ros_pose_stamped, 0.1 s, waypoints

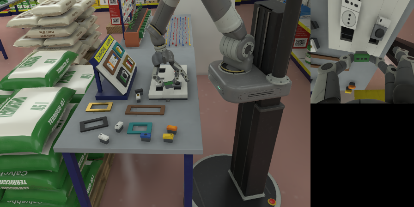R 343 -169 102, -15 12 -98, -99 1 15, 39, tips 0 -34 175, 30 95 176, 0 28 177, -30 94 176. Base. Camera 567 1040 773, -10 -83 -55, -98 16 -7
pose: {position: {x: 0.3425, y: -0.1688, z: 0.1025}, orientation: {x: 0.696, y: -0.712, z: -0.095, w: 0.014}}
gripper: {position: 0.0386}
thumb: {thumb_x: 0.0000, thumb_y: -0.0337, thumb_z: 0.1754}
index: {index_x: 0.0303, index_y: 0.0947, index_z: 0.1761}
middle: {middle_x: 0.0000, middle_y: 0.0283, middle_z: 0.1772}
ring: {ring_x: -0.0303, ring_y: 0.0945, ring_z: 0.1758}
base: {forward: 0.0000, left: 0.0000, turn_left: 0.000}

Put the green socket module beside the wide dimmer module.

pose: {position: {x: 0.3118, y: -0.1781, z: 0.1031}, orientation: {x: 0.649, y: -0.755, z: -0.098, w: 0.012}}
gripper: {position: 0.0245}
thumb: {thumb_x: 0.0000, thumb_y: -0.0193, thumb_z: 0.1716}
index: {index_x: 0.0303, index_y: 0.0945, index_z: 0.1762}
middle: {middle_x: 0.0000, middle_y: 0.0069, middle_z: 0.1701}
ring: {ring_x: -0.0303, ring_y: 0.0945, ring_z: 0.1757}
base: {forward: 0.0000, left: 0.0000, turn_left: 0.001}
